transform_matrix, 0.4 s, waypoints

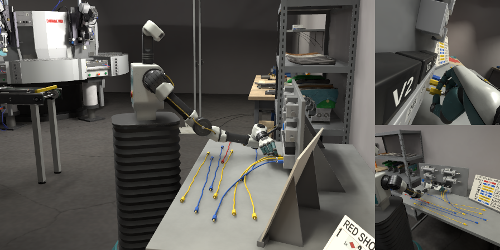R 553 -507 57, 20 -63 -75, -39 -76 52, 3, tips 18 34 106, 18 58 109, 7 45 63, -10 43 56, -22 42 51. Base. Camera -256 -2205 651, 20 95 -22, 98 -21 -1
matrix: 0.896 -0.394 0.204 0.553 -0.189 -0.755 -0.628 -0.507 0.401 0.524 -0.751 0.057; gripper: 0.003; thumb: 0.018 0.034 0.106; index: 0.018 0.058 0.109; middle: 0.007 0.045 0.063; ring: -0.010 0.043 0.056; little: -0.022 0.042 0.051
base: 0.000 0.000 0.000

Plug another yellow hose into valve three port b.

matrix: 0.896 -0.395 0.204 0.557 -0.190 -0.755 -0.628 -0.509 0.402 0.524 -0.751 0.057; gripper: 0.000; thumb: 0.021 0.051 0.096; index: 0.021 0.042 0.099; middle: 0.007 0.045 0.065; ring: -0.010 0.042 0.057; little: -0.022 0.041 0.052
